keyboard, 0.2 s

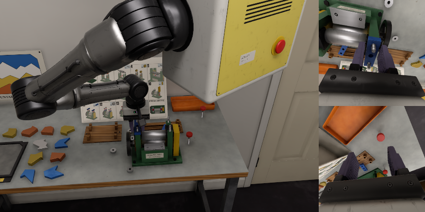R 193 646 1117, 0 100 1, 91 1 -43, 62. L -88 657 807, 0 100 0, -100 0 -8, 30. Base. Camera 830, 0 57 82, 100 1 0

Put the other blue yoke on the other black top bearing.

R> a21 f12 s21 i2 j1 x31 L> a7 r24 s1 q2
